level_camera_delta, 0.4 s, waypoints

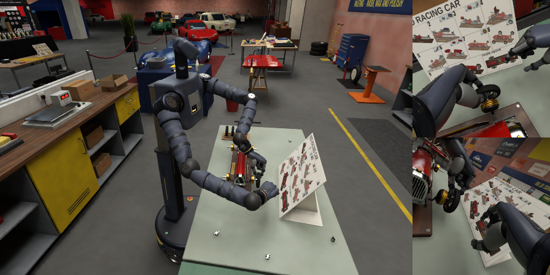R 284 803 839, 34 85 40, 57 -53 63, 35, tips 15 13 124, 14 81 126, 6 43 74, -10 40 66, -22 39 59. L 262 792 971, 0 94 -35, -99 5 14, 0, tips 16 -35 124, 16 -54 125, 7 -45 63, -10 -43 56, -22 -42 51. Base. Camera 892, -1 49 87, 100 3 0

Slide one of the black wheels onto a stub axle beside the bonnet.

R500500500t500500500i500500500m500500500r500500499l501500499 L499500500500500500506t501505500i500496500m500500500r500501500l500500500 B500500500
